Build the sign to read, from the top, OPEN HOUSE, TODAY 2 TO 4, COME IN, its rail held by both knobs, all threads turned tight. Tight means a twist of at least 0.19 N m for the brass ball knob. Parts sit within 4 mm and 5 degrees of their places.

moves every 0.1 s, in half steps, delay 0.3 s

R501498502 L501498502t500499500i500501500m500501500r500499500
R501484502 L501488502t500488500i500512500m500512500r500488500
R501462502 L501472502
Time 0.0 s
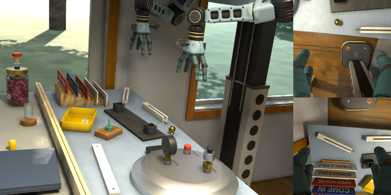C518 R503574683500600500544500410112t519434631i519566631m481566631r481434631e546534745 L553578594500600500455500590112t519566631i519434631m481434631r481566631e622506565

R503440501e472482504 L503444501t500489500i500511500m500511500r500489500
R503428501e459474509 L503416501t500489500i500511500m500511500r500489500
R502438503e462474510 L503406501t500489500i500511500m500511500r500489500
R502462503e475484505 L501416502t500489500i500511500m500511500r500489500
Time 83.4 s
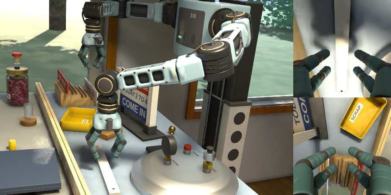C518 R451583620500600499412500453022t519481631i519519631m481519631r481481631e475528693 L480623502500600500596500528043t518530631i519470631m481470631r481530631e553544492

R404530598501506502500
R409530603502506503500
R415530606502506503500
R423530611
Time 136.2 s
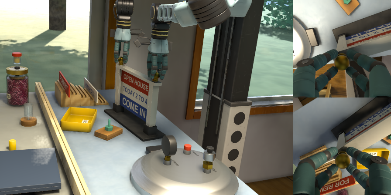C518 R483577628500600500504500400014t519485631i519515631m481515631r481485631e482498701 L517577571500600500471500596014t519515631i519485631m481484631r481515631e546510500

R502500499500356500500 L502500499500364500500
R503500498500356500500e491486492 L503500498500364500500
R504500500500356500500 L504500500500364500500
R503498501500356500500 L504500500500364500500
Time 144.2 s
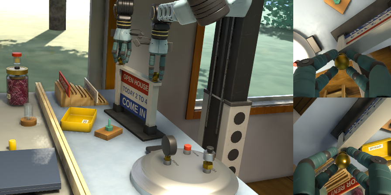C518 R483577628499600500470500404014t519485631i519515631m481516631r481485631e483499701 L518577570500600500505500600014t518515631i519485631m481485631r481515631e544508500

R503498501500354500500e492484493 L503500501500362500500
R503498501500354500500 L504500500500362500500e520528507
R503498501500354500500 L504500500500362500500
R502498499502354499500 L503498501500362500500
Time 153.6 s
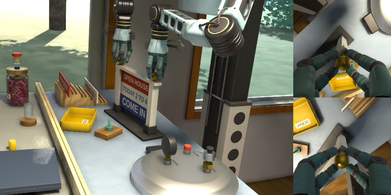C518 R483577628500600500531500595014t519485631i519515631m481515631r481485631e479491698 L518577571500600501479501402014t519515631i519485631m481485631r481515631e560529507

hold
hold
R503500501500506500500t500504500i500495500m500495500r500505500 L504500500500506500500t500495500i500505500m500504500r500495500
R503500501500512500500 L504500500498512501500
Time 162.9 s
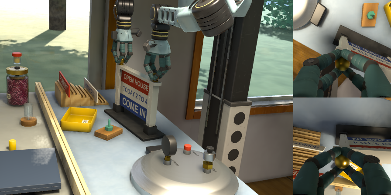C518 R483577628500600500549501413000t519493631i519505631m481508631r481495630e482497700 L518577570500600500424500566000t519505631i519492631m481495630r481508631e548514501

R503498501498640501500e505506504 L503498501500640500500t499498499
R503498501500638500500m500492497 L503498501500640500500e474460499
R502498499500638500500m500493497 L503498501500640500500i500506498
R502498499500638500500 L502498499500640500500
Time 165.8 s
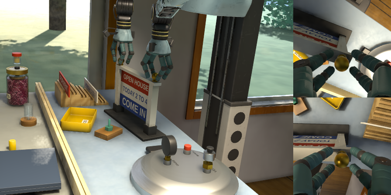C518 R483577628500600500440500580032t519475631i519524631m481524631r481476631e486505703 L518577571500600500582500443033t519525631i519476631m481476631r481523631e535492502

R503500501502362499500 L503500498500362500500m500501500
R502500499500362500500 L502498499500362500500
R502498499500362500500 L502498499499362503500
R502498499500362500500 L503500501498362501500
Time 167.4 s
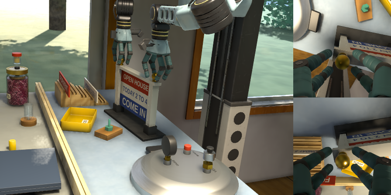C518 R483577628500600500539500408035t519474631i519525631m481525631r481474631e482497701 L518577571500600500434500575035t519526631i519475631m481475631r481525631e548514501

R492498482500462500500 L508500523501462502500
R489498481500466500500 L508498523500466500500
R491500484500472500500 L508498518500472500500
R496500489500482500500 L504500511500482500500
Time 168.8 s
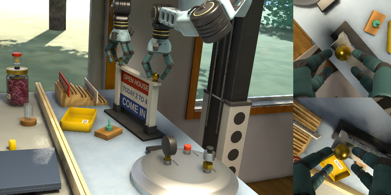C518 R480577624500600500585500447033t519475631i519525631m481525631r481475631e479497696 L519577575500600500403500523034t519525631i519475631m481475631r481525631e549520505

Rt500499500i500500501r500504500 Lt499500500i500501500m500505500
Rt500499500i500501500m500495500r500504500 Lt500501499m500505500r500495500
Rm500495500r500504500 Lm500505500r500495500
Rr500504500 Lm500505500
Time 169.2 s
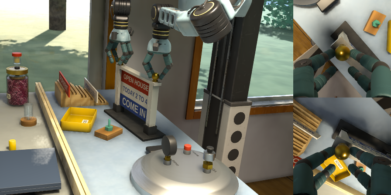C518 R480577624500600500585500447023t519481631i519520631m481518631r481480631e479496696 L519577575500600500403500523024t519520632i519480632m481482631r481519631e549520505

Rm500495500r500504500 Lm500505500r500495500
Rr500504501 Lm500505500r500495500
Rm500495500r500504500 Lm500505500
Rm500495500r500504500 Lm500505500r500495500
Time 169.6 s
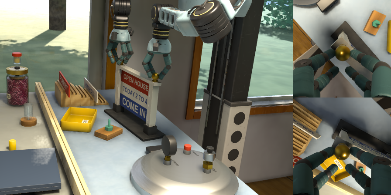C518 R480577624500600500585500447026t519479631i519521631m481513631r481484631e479496696 L519577575500600500403500523025t519522631i519480632m481487631r481513631e549520505

Rm500495500r500505500 Lm500505500r500495500
Rm500496500r500505500 Li500502499m500501500r500497500
Rr500505500 Lt500489497i500519493m500516491r500484492
Rt500501500i500498500m500499500r500501500 Lt500478491i500535482m500531478r500470479
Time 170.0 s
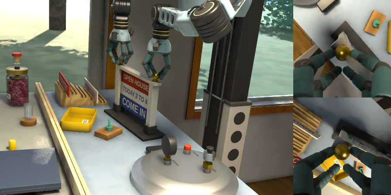C518 R480577624500600500585500447026t519479631i519521631m481509631r481488631e479496696 L519577575500600500403500523025t519522631i519480632m481492631r481509631e549520505

Rt500513496i500481493m500483491r500517491 Lt500470484i500543470m500539465r500462466
Rt500524489i500465482m500468477r500531478 Li500542471m500538467r500463468
Rt500530483i500457471m500461465r500539466 Li500542470m500538467r500463468
R502498499501502502500r500538468 L503498501498502501500
R501498502501514502500 L504498500499512503500
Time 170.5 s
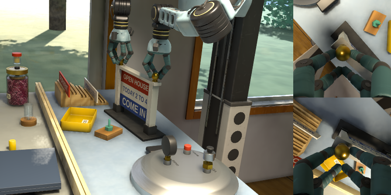C518 R480577624500600500585500447022t519481631i519519631m481505631r481493631e479497696 L519577575500600500403500523020t519519630i519483631m481495630r481505630e549520505

R499498503501528502500t500528485m500462467r500538468 L506498499501524502500
R498498504500538500500 L508498498501534502500
R498498504500544500500 L510498497500540500500
R498498504500546500500 L510500497500542500500
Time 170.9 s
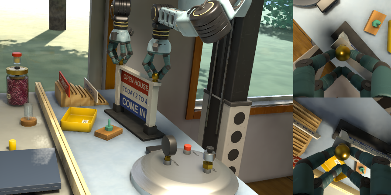C518 R480578625500600500584500446019t519483630i519518631m481503630r481494630e479497696 L519577575500600500403500525019t519519630i519483631m481496630r481505630e548520505

R498498504501548502500 L510500497500542500500
R499498505501548502500 L507500496500542500500
R499498505501546502500 L507500496499540503500e492482493
R498498504500532500500 L505500497501530502500
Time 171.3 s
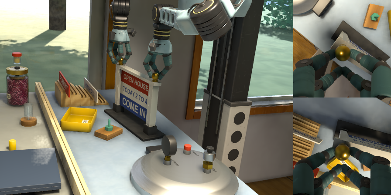C518 R480578625500600500570500429019t518483630i519518631m481503630r481494630e479497697 L520577575500600500410500543019t520519630i519483631m481496630r481505630e548518504

hold
R500498500500508500500 L504498500500508500500
hold
hold
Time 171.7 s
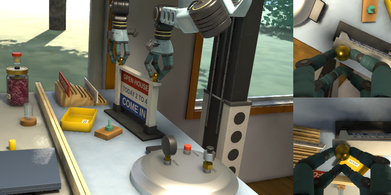C518 R479578626500600500551500414019t518483630i519518631m481503630r481494630e480498698 L520577574500600500421500561019t520519630i519483631m481496630r481505630e547516503

hold
L504500500501516502500
L505500497501530502500
L507500496501540502500
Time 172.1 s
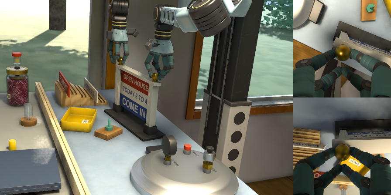C518 R479578626500600500549500413019t518483630i519518631m481503630r481494630e480498698 L521577574500600500422500563019t520519630i519483631m481496630r481505630e547515503

L509498495500544500500
L508498493500546500500
L506498494500546500500t498472486i501542470
L505500497501534502500i501542470
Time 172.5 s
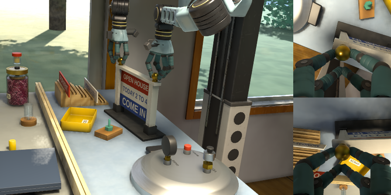C518 R479578626500600500549500413019t518483630i519518631m481503630r481494630e480498698 L521577574500600500430500571019t520519630i519483631m481496630r481505630e547514502

Ri499458471 Li502542470
R503498501 Li502542470
L503498501500506500500i502542470
Li502542470
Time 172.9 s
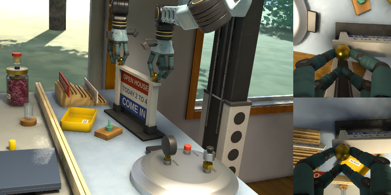C518 R479578626500600500549500413019t518483630i519518631m481503630r481494630e480498698 L522577573500600500447500585019t521519630i519483631m481496630r481505630e546512501

Li502542470
Rt501521490i499466480m500469477r500531478 Lt498478490i502534480m500531477r500470478
Rt500508497i500487495m500488494r500512494 Lt499492497i501513495m500512494r500489494
Rt500499500i500501500m500501500r500499500 Lt500501500i500499500m500499500r500501500
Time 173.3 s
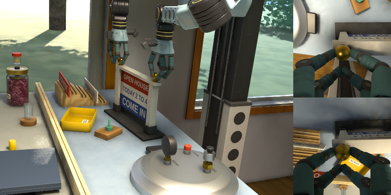C518 R479578626500600500549500413019t518483630i519518631m481503630r481494630e480498698 L522577573500600500450500586019t521519630i519483631m481496630r481505630e546512501

Rt500497500i500503500m500503500r500497500 L503500501t500503500i500497500m500497500r500503500
Rt500495500i500505500m500505500r500495500 Lt500505500i500496500m500495500r500504500
Rt501487500i500512500m500521500r500482500 Lt499513500i500489499m500480500r500519500
Rt501489501i500512500r500482501 Lt499511501i500489500r500519501
Rt501496501i500505500m500517500r500485500 Lt498504501i500494500m500484500
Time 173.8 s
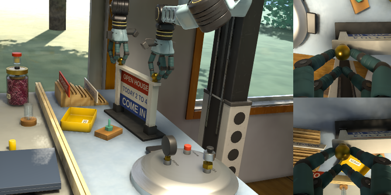C518 R479577626500600500549500413023t518481630i519520631m481505631r481492631e480498698 L522577573500600500450500587023t521520630i519481631m481494631r481507630e546512501

Ri500499500 Lt499497501i500499500m500492500r500508500
hold
L502498499
R502492499 L502490499
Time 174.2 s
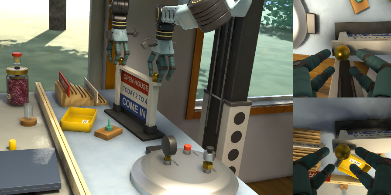C518 R479577626500600500548500412044t518470631i519531631m481522631r481477631e480498698 L522577573500600500451500587044t520532630i519472631m481478631r481522631e546512501

R503482501 L502478499
R501464502 L505458497
R499446505 L508440493
R490428515 L514428488
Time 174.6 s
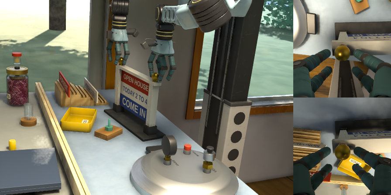C518 R479577626500600500548500412040t519472631i519528631m481528631r481472631e480498698 L522577573500600500451500587040t519528631i519472631m481473631r481527631e546512501

R483418526 L520426482
R474420535 L520440479
R471432542 L520458479
R475448537 L514476485
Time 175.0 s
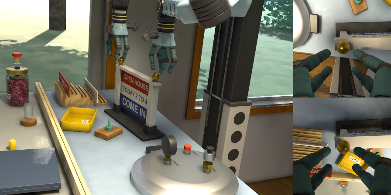C518 R478572627500600500548500412040t519472631i519528631m481528631r481472631e481495701 L522570572500600501451499587040t519528631i519472631m481473631r481528631e546509499

R480464530
R489480518
hold
hold
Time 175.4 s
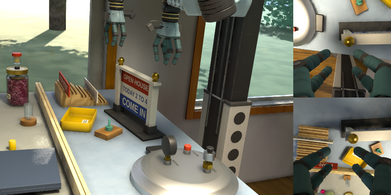C518 R474560632500600500548500412040t519472631i519528631m481528631r481472631e485490707 L525561569500600501451499587040t519528631i519472631m481473631r481528631e549505496

hold
hold
hold
hold
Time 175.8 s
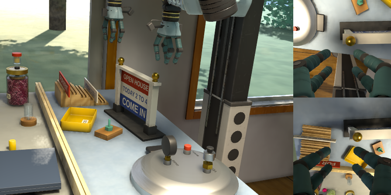C518 R472556635500600500548500412040t519472631i519528631m481528631r481472631e487488709 L525560568500600500451500587040t519528631i519472631m481473631r481528631e549505496

hold
hold
hold
hold
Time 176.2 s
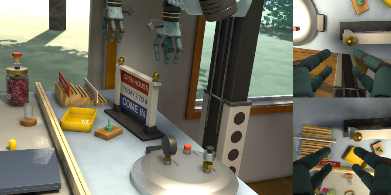C518 R472556635500600500548500412040t519472631i519528631m481528631r481472631e487488709 L525560568500600500451500587040t519528631i519472631m481473631r481528631e549505496

hold
hold
hold
hold
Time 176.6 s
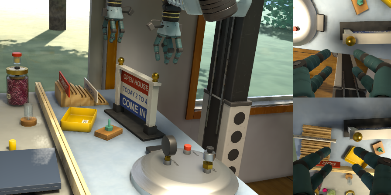C518 R472556635500600500548500412040t519472631i519528631m481528631r481472631e487488709 L525560568500600500451500587040t519528631i519472631m481473631r481528631e549505496

done
